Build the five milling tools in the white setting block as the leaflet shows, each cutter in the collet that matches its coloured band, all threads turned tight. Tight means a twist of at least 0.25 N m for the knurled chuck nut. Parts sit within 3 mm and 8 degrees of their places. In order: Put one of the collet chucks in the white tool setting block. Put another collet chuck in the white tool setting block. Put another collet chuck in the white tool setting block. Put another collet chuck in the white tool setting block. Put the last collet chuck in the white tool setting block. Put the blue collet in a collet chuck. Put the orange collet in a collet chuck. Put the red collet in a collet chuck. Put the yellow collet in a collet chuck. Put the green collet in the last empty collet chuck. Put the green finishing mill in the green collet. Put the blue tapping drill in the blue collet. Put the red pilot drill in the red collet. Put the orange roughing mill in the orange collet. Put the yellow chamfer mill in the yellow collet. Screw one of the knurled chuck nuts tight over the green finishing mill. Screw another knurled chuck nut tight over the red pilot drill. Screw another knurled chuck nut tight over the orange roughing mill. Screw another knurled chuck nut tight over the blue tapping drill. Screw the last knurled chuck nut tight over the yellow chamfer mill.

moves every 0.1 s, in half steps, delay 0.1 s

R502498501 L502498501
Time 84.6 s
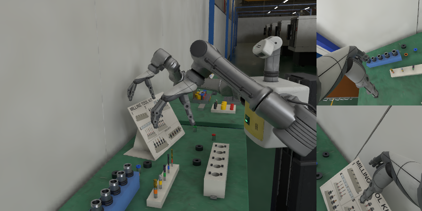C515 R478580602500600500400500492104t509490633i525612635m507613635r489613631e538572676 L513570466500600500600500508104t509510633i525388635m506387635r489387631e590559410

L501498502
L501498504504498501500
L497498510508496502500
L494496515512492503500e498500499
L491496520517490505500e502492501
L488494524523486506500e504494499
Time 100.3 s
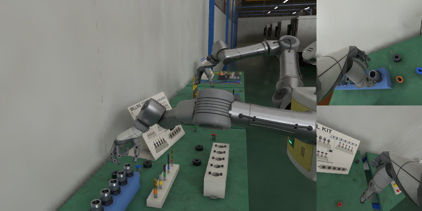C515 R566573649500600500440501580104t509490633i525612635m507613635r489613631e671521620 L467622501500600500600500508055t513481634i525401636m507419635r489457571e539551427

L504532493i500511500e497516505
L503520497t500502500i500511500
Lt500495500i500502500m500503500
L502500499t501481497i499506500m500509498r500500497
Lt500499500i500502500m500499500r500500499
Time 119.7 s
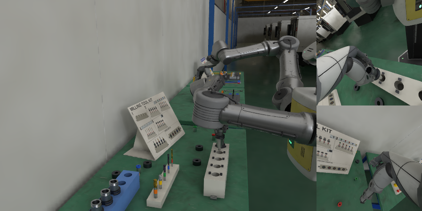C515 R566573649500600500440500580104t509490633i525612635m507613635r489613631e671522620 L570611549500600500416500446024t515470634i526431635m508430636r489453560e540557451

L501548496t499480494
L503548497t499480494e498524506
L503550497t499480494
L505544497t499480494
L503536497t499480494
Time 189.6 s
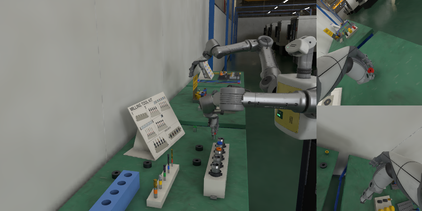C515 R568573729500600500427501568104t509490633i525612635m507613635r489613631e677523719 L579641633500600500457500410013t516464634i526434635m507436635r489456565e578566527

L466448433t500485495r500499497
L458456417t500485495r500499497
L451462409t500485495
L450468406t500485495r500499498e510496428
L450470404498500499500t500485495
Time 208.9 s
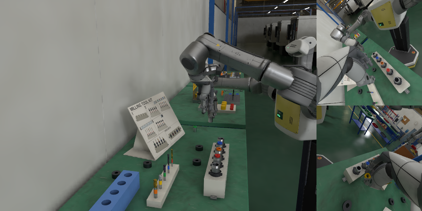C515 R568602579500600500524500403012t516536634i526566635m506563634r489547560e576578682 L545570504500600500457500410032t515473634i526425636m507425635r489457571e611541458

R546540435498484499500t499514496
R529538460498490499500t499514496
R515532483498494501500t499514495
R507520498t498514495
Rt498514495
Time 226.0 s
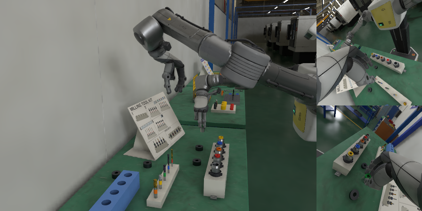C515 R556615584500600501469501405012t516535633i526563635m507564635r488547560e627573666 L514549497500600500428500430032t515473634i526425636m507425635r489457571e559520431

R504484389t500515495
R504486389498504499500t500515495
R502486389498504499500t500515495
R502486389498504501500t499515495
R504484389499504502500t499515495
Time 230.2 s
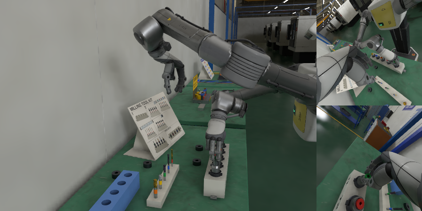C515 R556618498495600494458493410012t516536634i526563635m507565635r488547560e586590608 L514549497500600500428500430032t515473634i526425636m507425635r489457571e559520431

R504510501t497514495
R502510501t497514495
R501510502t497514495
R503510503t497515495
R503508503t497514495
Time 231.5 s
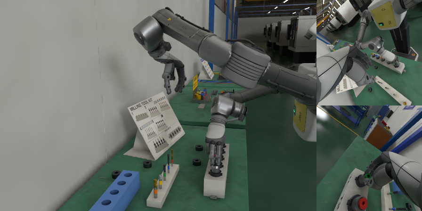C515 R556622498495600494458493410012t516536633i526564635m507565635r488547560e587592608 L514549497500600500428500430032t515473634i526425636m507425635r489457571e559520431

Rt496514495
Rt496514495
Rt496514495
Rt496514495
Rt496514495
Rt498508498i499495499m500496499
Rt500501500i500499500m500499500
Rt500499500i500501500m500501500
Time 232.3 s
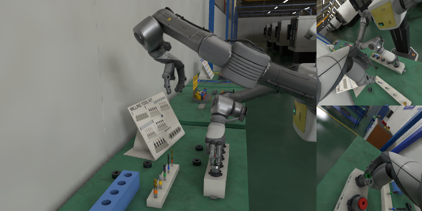C515 R556622498495600494458493410013t516536633i526564636m507565635r488547560e587592608 L514549497500600500428500430032t515473634i526425636m507425635r489457571e559520431

hold
Rt500499499i500501499m500501499
Rt500499500
Rt499496500i500504500m500504500
Rt499493501i500510500m500509500r500498505
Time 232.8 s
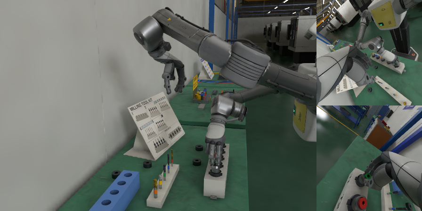C515 R555622498495600494458493410017t516534633i527567635m507567635r488547560e587592608 L514549497500600500428500430032t515473634i526425636m507425635r489457571e559520431

Ri499510500r501497507
Ri499505500m500504500r501497507
Ri499500500r500499506
Rr500500504
R504492501r500500503
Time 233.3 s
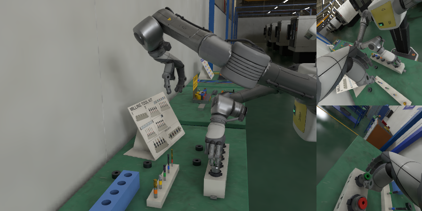C515 R555622498495600494458493410032t515527634i526575635m507575635r489543569e587592608 L514549497500600500428500430032t515473634i526425636m507425635r489457571e559520431

R504480501
R504472501
R504472501
R504480501
R502488501
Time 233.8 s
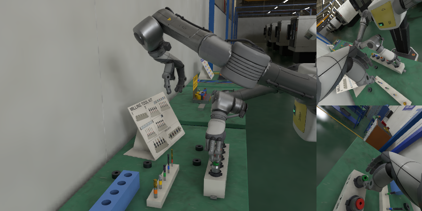C515 R556617498495600494458493410032t515527634i525575635m507575635r489543571e586589608 L514549497500600500428500430032t515473634i526425636m507425635r489457571e559520431

hold
hold
R503498503
Rt500499500i500501500
Rt499492501i499510502m499491494
Rt496480502i496523503m499477478
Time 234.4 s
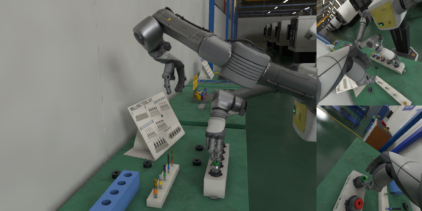C515 R556616498495600494458493410032t515526634i525575635m507575635r489543571e586588608 L514549497500600500428500430032t515473634i526425636m507425635r489457571e559520431

Rt495473501i494528501m499475461
Rt496474499i495527497m499484459
Rt497481497m500495472
Ri498508497m501498488
Ri497502499m501498493
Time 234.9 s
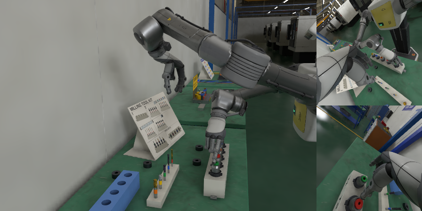C515 R556616498495600494458493410070t509493634i520611635m506548587r489543571e586588608 L514549497500600500428500430032t515473634i526425636m507425635r489457571e559520431

Rm501499494
R502498501t501503501i498497501
R493498502498502499500
R480500505500504500500i499495501
R471502509500504500500t501504500i500496500
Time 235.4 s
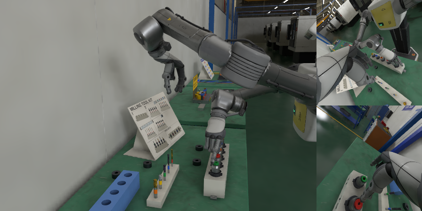C515 R554616498495600494457493410069t509493634i516609635m507547580r489543571e586588608 L514549497500600500428500430032t515473634i526425636m507425635r489457571e559520431

R466500510500504500500t500504501i500497501
R465500509501506498500t500499500i500500499
R465502509502506499500t500500499i500497500
R465502509502506501500t500501499i500498499
R465500509500506500500t501505499i500498498
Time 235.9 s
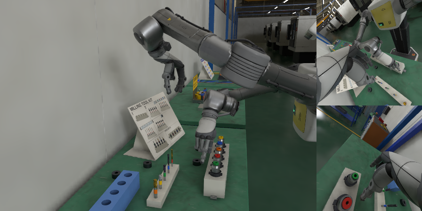C515 R544617500496600496453494412062t510496634i516601637m507547580r489543571e585586607 L514549497500600500428500430032t515473634i526425636m507425635r489457571e559520431

R466500510500506500500i500499498
R466500510500504500500t501505500i500497498
R465502509502504501500t501506500i500500499
R465502509502506501500t501506500i500497500
R465500509500506500500t501506500i500495500
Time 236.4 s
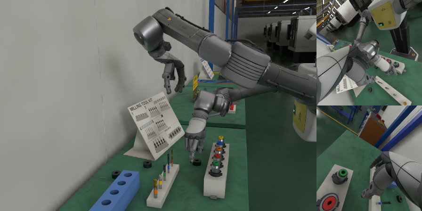C515 R534618503497600497449496414053t511503634i516599635m507547580r489543571e583584606 L514549497500600500428500430032t515473634i526425636m507425635r489457571e559520431

R465500509500506500500t501506500
R465502509501506498500t501506500i500495500
R466502510t501505500i500495500
R465500509502504501500t501505500i500495500
R465500509502506501500t501504500i500495500
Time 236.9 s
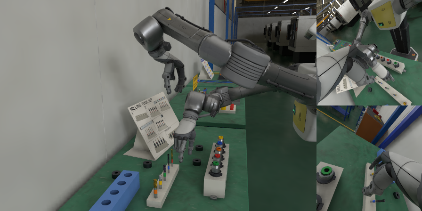C515 R524619505498600497445497417041t512511634i516591635m507547580r489543571e582582603 L514549497500600500428500430032t515473634i526425636m507425635r489457571e560520431

R465500509502506501500t501504500i500495500
R466500510500506500500i500495500
R465502509500506500500i500495500
R465504509500506500500t501503500i500495500
R466506510502506501500t500502501i500495500
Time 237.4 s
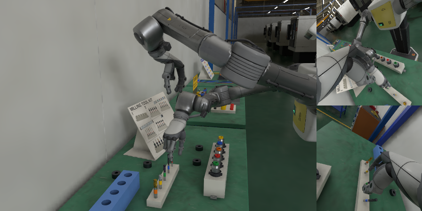C515 R514620507499600498441498420033t513516634i516583635m507547580r489543571e581580599 L514549497500600500428500430032t515473634i526425636m507425635r489457571e560520431

R466508510502506501500t501503501i500495500
R469512508502506501500t501505500i500495500
R473518508500504500500i500495500
R482526506500504500500t501504500i500495500
R488534505500504500500t501505500i500495500
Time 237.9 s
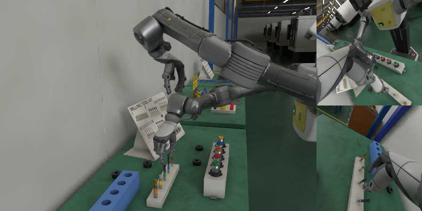C515 R505624509500600499437500422023t514522634i517576636m507547580r489543571e580580594 L514549497500600500428500430032t515473634i526425636m507425635r489457571e560520431

R497542503
R502548501t501504500
R504546501t501504500
R503536503501502502500e504514491
R504520501i500496499
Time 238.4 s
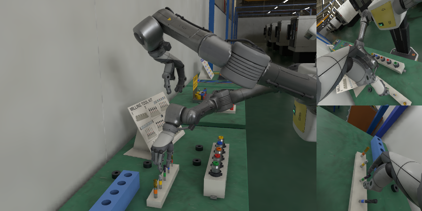C515 R504636509500600500436500423015t515528634i517572636m507547580r489543571e582586592 L514549497500600500428500430032t515473634i526425636m507425635r489457571e560520431

Rt500507499i500491498m500500498r500500498
Rt500501500i499500500m500500501r500500501
Rt500504499i500498499m499500500r500500499
Rt500498501i500505501m500500501r500500501
Ri500503501
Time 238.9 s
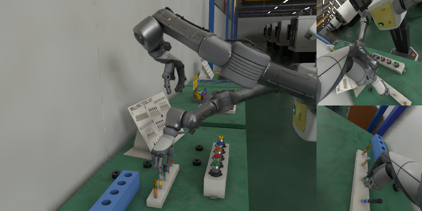C515 R504638509500600500435500424009t516532634i517568634m507547580r489543571e582586592 L514549497500600500428500430032t515473634i526425636m507425635r489457571e560520431

hold
hold
hold
R504496501
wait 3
R502498501
R502498499t501503500i500497500
Rt501506500i500494500
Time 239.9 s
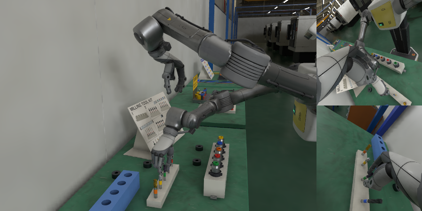C515 R504637509500600500435500424013t515530635i517571636m507547580r489543571e582586592 L514549497500600500428500430032t515473634i526425636m507425635r489457571e560520431

Rt501506500i500494500
Rt501506500i500494500
Rt501505500i501494500
Rt501505500i501494500
Rt501505500i501493500
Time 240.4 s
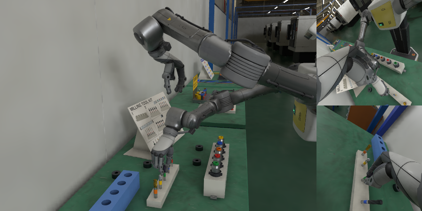C515 R504637509500600500435500424000t516538635i517563636m507547580r489543571e582586592 L514549497500600500428500430032t515473634i526425636m507425635r489457571e560520431

Rt500503499i500496499
Rt501507497i501492496m500500498r500500498
Rt501511496i502488495m500500496r500500497
Rt501512496i502491495r500500497
Rt501514496i502488496m500500497r500500497
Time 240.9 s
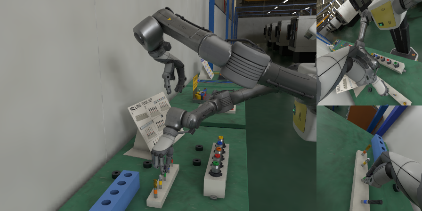C515 R504638509500600500435500424000t517539634i517560636m507547577r489543569e582586592 L514549497500600500428500430032t515473634i526425636m507425635r489457571e559520431

Rt501513496m500500497r500500497
Rt501512497m500500497r500500497
hold
Rt501513496i502485495m500500497r500501497
Rt502516495i503483494m500500497r500501497
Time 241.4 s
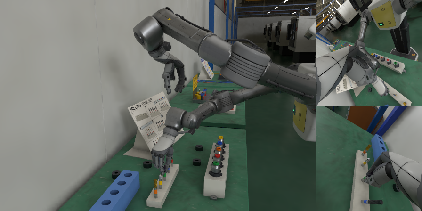C515 R504637509500600500435500424000t517540635i517561636m507547573r489543565e582586592 L514549497500600500428500430032t515473634i526425636m507425635r489457571e560520431

R504494501t501516495m500500497
R504482501t501516495m500500497r500501498
R504468501t501516495m500501498r500501498
R506452502t502516494m500501498
R515440500t502516494i503483493r500502499
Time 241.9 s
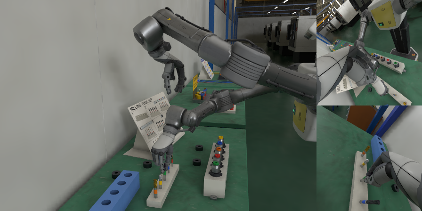C515 R504633509500600500435500424000t517540635i517561636m507548569r489545561e581583593 L514549497500600500428500430032t515473634i526425636m507425635r489457571e560520431

R534430494t502516494
R558428490t502516495
R580434486t501516495
R591440484t501516495e501486529
R596446481t501516495e500484525
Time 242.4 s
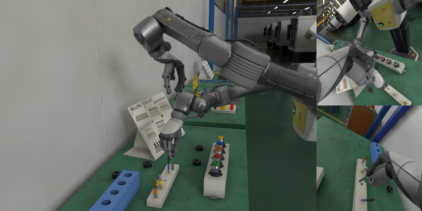C515 R517616506499600500435499424000t517540635i518560636m507548568r489547560e581579600 L514549497500600500428500430032t515473634i526425636m507425635r489457571e560520431

R596448481t501516495
R596448481t502516495
R598448480t502516494
R596452481t502516494
R591460482t502516494
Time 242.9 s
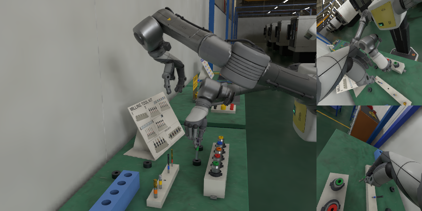C515 R542603501499600500435499424000t517540635i518560636m507548568r489547560e580575603 L514549497500600500428500430032t515473634i526425636m507425635r489457571e559520431

R576478487t502516495
R556496490t502516495
R533514494t502516495
R515524498t502516495i502483494
R506518500t502516494
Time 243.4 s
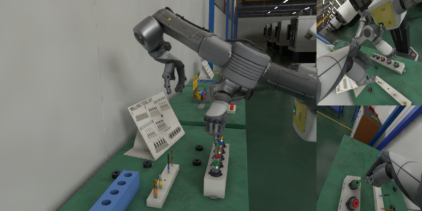C515 R556601498499600500435500424000t517540635i518560636m507548568r489547560e580577602 L514549497500600500428500430032t515473634i526425636m507425635r489457571e559520431

Rt502516494
Rt502516495
Rt502516495
Rt502515495
Rt502516494
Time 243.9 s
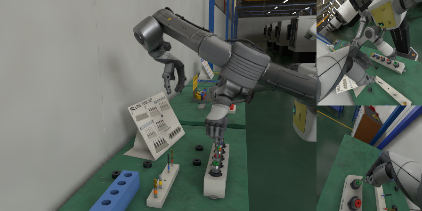C515 R556603497500600500435500424000t517540635i517561636m507548568r489547560e581578602 L514549497500600500428500430032t515473634i526425636m507425635r489457571e559520431

Rt502516494
R501502502t502516494
R501506502t501515495
R499508502t501515495
R499508502t501515495
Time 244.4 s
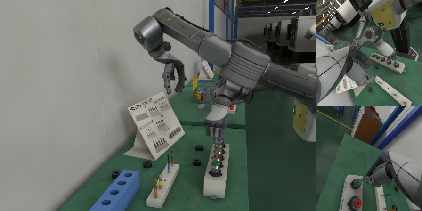C515 R556604498500600500435500424000t517540634i517561636m507548568r489547560e581578602 L514549497500600500428500430032t515473634i526425636m507425635r489457571e559520431

R500508500t501516495
R500508500t501516495
R498506501t501516495
R498506501t501516494
R499504502t501516494
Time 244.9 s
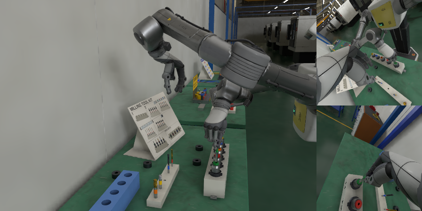C515 R555606497500600500435500424000t517540635i517561636m507548568r489547560e581580602 L514549497500600500428500430032t515473634i526425636m507425635r489457571e559520431

R502504501t501516494
R502506501t501516495
R502508501498500499500t501516495
R503508503t501516495
R503508505498500501500t501516494
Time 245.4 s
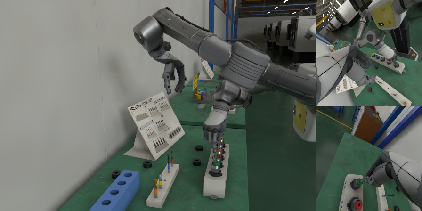C515 R554609497500600500435500424000t517540635i517561636m507548568r489547560e582582602 L514549497500600500428500430032t515473634i526425636m507425635r489457571e559520431

R503508503t501516494
R505510503t501516494
R506510502t501515495
R504508501498500499500t501515495
R502508501t501515495
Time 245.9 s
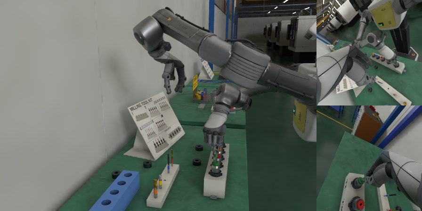C515 R555612497500600499435499424000t517540635i517561636m507548568r489547560e583584603 L514549497500600500428500430032t515473634i526425636m507425635r489457571e559520431

R501508502t501516495
R503508503t501516495
R504508501t501516495
R504510501t501516494
R504510501t501516494
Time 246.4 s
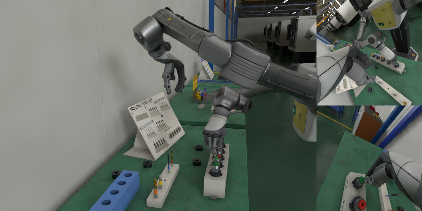C515 R555614497500600498435498424000t517540635i517561636m507548568r489547560e584586603 L514549497500600500428500430032t515473634i526425636m507425635r489457571e559520431

R501508502t501516494
R501508502t501515495
Rt501515495
Rt501515495
Rt501515495
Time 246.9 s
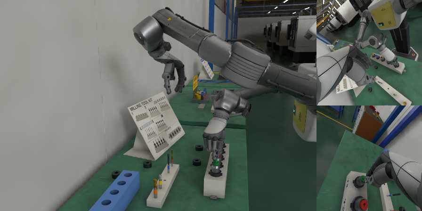C515 R555617498500600498435499424000t517540635i517561636m507548568r489547560e584588604 L514549497500600500428500430032t515473634i526425636m507425635r489457571e559520431

Rt501515495
R504498501t501512496i503487495
Rt500504499i501495499
Rt500499500i500501500
hold
Rt500499500
Ri500501500
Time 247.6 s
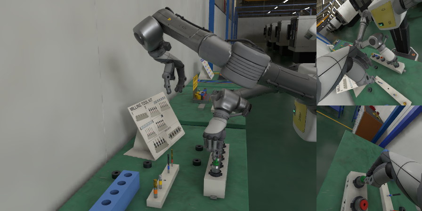C515 R555617498500600498435499424001t516538635i517562637m507548568r489547560e584588603 L514549497500600500428500430032t515473634i526425636m507425635r489457571e559520431

Rt500498500i500503500
Rt499494499i499507499m500499503r500498503
Rt499491499i499509499m500500505r500497507
Rt499494499i499506499m500497506r500497507
Rt500498500m500499507r500498507
Rm499501504
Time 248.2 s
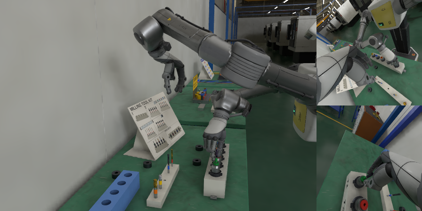C515 R555617498500600498435499424012t515530634i516571635m507546574r489544567e584588603 L514549497500600500428500430032t515473634i526425636m507425635r489457571e559520431

R502494501m499501504r500500503
R502476501i500499500
R501456502t500501500m500500504r500500501
R503442503t500503499i500497499m500500502
R501438504t501508498i501492498m500500499r500500498
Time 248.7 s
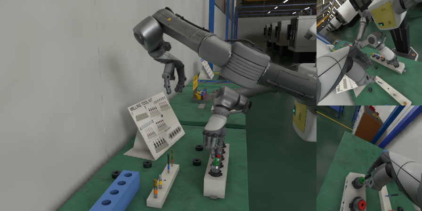C515 R555611498500600498435498424011t515531634i516571635m507547579r489543571e582583603 L514549497500600500428500430032t515473634i526425636m507425635r489457571e559520431

R488448515t500501500i500499500m500500501r500500501
R473464532t500504499i500496499m500500499r500500499
R453488552t500507498i501493498m500500497r500501497
R440510565502500501500t499497501i499502501m500500501r500500501
R431522573r500500502
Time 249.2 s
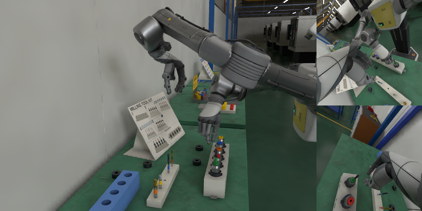C515 R547602505500600498435499424000t517539632i518563633m507547577r489544569e583578610 L514549497500600500428500430032t515473634i526425636m507425635r489457571e559520431

R431526573m500500502
R431528573i500502500m500501501e516504541
R433530574e515502537
R431530575e513500530
R431532573502500501500
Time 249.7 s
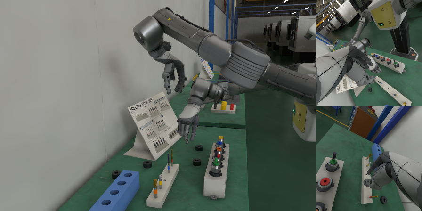C515 R528610525500600499436499424009t516532634i517569635m507547580r489544571e587578621 L514549497500600500428500430032t515473634i526425636m507425635r489457571e560520431

R436538570
R445544562
R462548542
R482552522
R496552509
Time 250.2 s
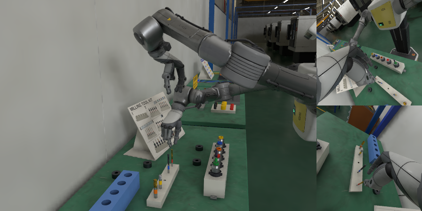C515 R513622540501600500436500423010t516532634i517569635m507547580r489544571e589582623 L514549497500600500428500430032t515473634i526425636m507425635r489457571e560520431

R501550502
R504542501
R504532501
R504516501
hold
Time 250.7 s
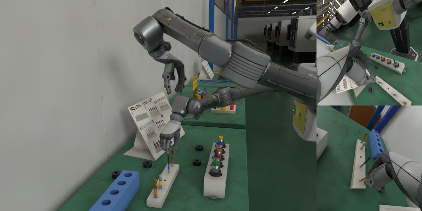C515 R513633540500600500435500424010t516532634i517569635m507547580r489544571e591588622 L514549497500600500428500430032t515473634i526425636m507425635r489457571e560520431

hold
hold
R506498502
R508498500t501502500i500499500
Rt501506500i500496500
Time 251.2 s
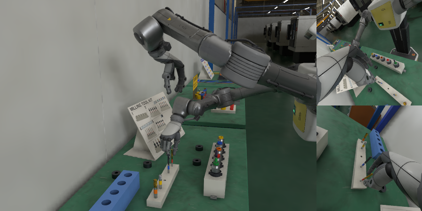C515 R514633540500600500436500424009t516533634i517569635m507547580r489544571e591588623 L514549497500600500428500430032t515473634i526425636m507425635r489457571e560520431

hold
Rt501505500i500496500
Rt501504500i501496500
Rt501504500i501496500
Rt500504500i500496500
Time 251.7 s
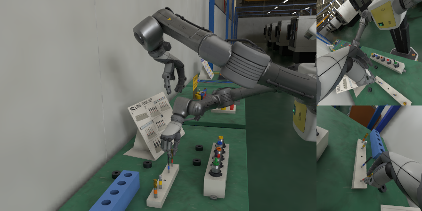C515 R514633540500600500436500424000t517540634i518563635m507547580r489544571e591588623 L514549497500600500428500430032t515473634i526425636m507425635r489457571e560520431

Rt501504500i500496500
Rt501504500i500496500
Rt500503499i500497499
Rt500507497i501493497m500500497r500500497
Rt501509496i502491496
